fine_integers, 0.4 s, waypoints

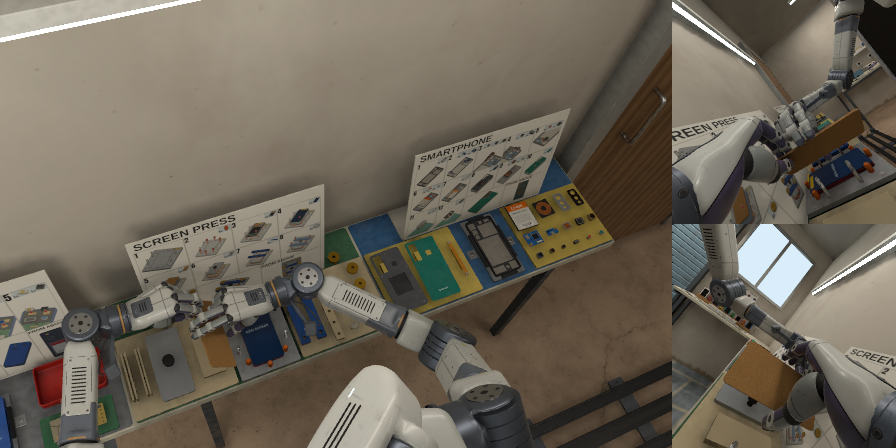R 490 102 135, 0 73 -69, 1 69 73, 88, tips 15 -4 125, 24 98 126, 7 98 125, -10 40 66, -21 39 60. L 540 127 151, -1 -71 -70, 0 70 -71, 0, tips 15 -42 124, 23 -55 125, 6 -55 125, -10 -42 56, -22 -41 51. Base. Camera -12 158 1404, 44 -27 -86, -40 -91 8
49013,10250,13486,118,28855,12389,8755,1478,-439,12463,2363,9803,12561,654,9830,12548,-957,4032,6576,-2135,3868,5956,53956,12709,15087,19,-28927,12074,0,1468,-4160,12426,2339,-5486,12510,603,-5497,12522,-1030,-4211,5588,-2178,-4126,5085,0,0,0

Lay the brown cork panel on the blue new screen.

49025,10232,13478,115,28855,12347,7761,1478,-139,12563,2363,9703,12561,654,9630,12548,-959,4038,6580,-2115,3861,5956,53948,12708,15088,21,-28922,12077,0,1568,-5360,12026,2196,-4880,12323,603,-4797,12222,-1053,-4233,5574,-2178,-4226,5085,0,-12,1
